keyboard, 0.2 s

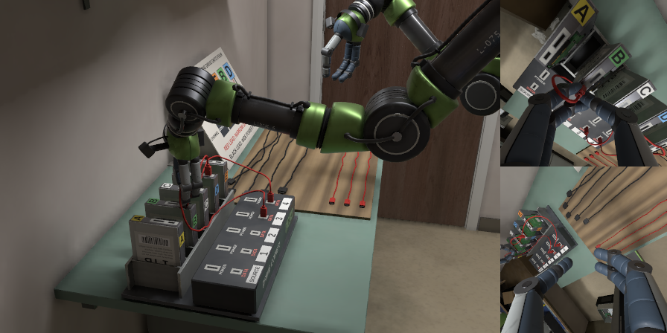R 200 366 1311, -34 92 -19, 71 38 60, 31, tips 0 -25 146, 12 24 147, -12 24 146. L -134 511 955, 0 100 -3, -42 3 91, 0, tips 0 3 142, 12 -11 147, -12 2 139. Base. Camera 690, -1 43 90, 100 2 0

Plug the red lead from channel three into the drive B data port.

L> f2 thumb 0 26 20 index 0 -24 14 middle 0 -19 9
